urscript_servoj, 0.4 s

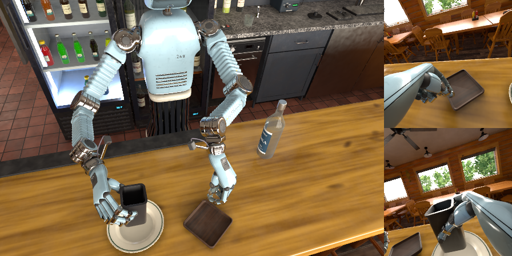R joints 31 44 -10 75 88 -30 14, 688 -242 145, 24 80 -55, 97 -15 20, 72, tips 16 42 128, 25 131 128, 6 131 128, -11 131 123, -28 128 106. L joints 66 22 -45 65 33 -75 83, 691 19 81, -9 -45 -89, -87 -41 29, 0, tips 16 -83 125, 19 -94 127, 6 -73 78, -9 -64 60, -21 -62 53. Torso joints 507. Camera 1117 -194 864, -68 21 -70, 26 96 3
servoj([0.5340, 0.7629, -0.1727, 1.3078, 1.5391, -0.5236, 0.2378]) # right
rq_move(85) # right
set_thumb([0.016, 0.042, 0.128]) # right
set_index([0.025, 0.131, 0.128]) # right
set_middle([0.006, 0.131, 0.128]) # right
set_ring([-0.011, 0.131, 0.123]) # right
set_little([-0.028, 0.128, 0.106]) # right
servoj([1.1563, 0.3838, -0.7928, 1.1315, 0.5820, -1.3041, 1.4540]) # left
rq_move(255) # left
set_thumb([0.016, -0.083, 0.125]) # left
set_index([0.019, -0.094, 0.127]) # left
set_middle([0.006, -0.073, 0.078]) # left
set_ring([-0.009, -0.064, 0.060]) # left
set_little([-0.021, -0.062, 0.053]) # left
set_torso([0.507])

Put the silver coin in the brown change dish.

servoj([0.5141, 0.6897, -0.1072, 1.1924, 1.6705, -0.5604, 0.0659]) # right
rq_move(120) # right
set_thumb([0.016, 0.061, 0.129]) # right
set_index([0.024, 0.113, 0.126]) # right
set_middle([0.006, 0.121, 0.127]) # right
set_ring([-0.012, 0.127, 0.122]) # right
servoj([1.2289, 0.3445, -0.9065, 1.0245, 0.5283, -1.1647, 1.1838]) # left
set_thumb([0.020, -0.102, 0.116]) # left
set_index([0.023, -0.073, 0.118]) # left
set_middle([0.007, -0.070, 0.075]) # left
set_ring([-0.010, -0.065, 0.059]) # left
set_little([-0.020, -0.062, 0.053]) # left
